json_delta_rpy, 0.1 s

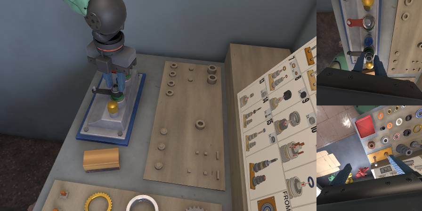R 633 -105 400, 0 0 -100, 0 100 0, 110. L 448 687 129, 0 -1 -100, 99 -14 0, 27. Base. Camera 673 251 601, -15 63 -76, 97 26 2

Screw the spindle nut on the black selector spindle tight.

{"left": {"position": {"x": 0.3, "y": 0.2, "z": 0.0}, "rotation": {"roll": 0.1, "pitch": 0.2, "yaw": 11.2}, "grip": 0.24}}
